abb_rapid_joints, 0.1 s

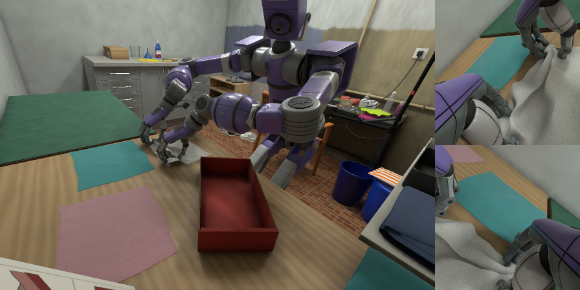R joints 100 52 -88 108 40 -61 65, 560 -177 15, 1 0 -100, 100 7 1, 31, tips 16 32 122, 21 75 125, 4 81 124, -13 79 121. L joints 103 26 -92 100 41 -62 61, 543 -26 15, 1 0 -100, -91 42 -1, 33, tips 16 -31 122, 21 -75 124, 4 -83 124, -13 -80 122. Torso joints 374. Base. Camera 811 562 406, -55 -70 -46, -81 58 8
T_ROB_R: MoveAbsJ [100.2,52.0,-87.8,107.9,39.9,-61.0,64.6], vmax, fine, tool0;
T_ROB_R: g_MoveTo 31.5;
T_ROB_R: Set_thumb [15.7,31.5,122.0];
T_ROB_R: Set_index [20.6,74.9,125.1];
T_ROB_R: Set_middle [4.4,81.0,124.3];
T_ROB_R: Set_ring [-12.7,79.2,121.3];
T_ROB_L: MoveAbsJ [103.2,25.9,-91.9,100.5,40.5,-61.9,60.8], vmax, fine, tool0;
T_ROB_L: g_MoveTo 32.9;
T_ROB_L: Set_thumb [16.0,-31.2,121.7];
T_ROB_L: Set_index [20.7,-75.5,124.4];
T_ROB_L: Set_middle [4.0,-82.7,124.4];
T_ROB_L: Set_ring [-12.8,-80.1,121.8];
Set_torso [374.4];
Set_base [0.0,0.0,0.0];

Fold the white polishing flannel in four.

T_ROB_R: MoveAbsJ [100.1,51.6,-87.8,106.8,40.4,-60.6,64.2], vmax, fine, tool0;
T_ROB_R: g_MoveTo 32.1;
T_ROB_R: Set_thumb [15.7,29.4,123.2];
T_ROB_R: Set_index [20.6,73.5,125.3];
T_ROB_R: Set_middle [4.5,78.1,125.3];
T_ROB_R: Set_ring [-12.7,73.2,121.3];
T_ROB_L: MoveAbsJ [103.2,25.3,-91.9,99.3,40.9,-61.7,60.3], vmax, fine, tool0;
T_ROB_L: g_MoveTo 32.7;
T_ROB_L: Set_thumb [15.5,-27.9,123.4];
T_ROB_L: Set_index [20.7,-73.5,124.3];
T_ROB_L: Set_middle [4.0,-79.5,124.6];
T_ROB_L: Set_ring [-12.8,-74.6,121.8];
Set_base [0.0,0.1,0.0];
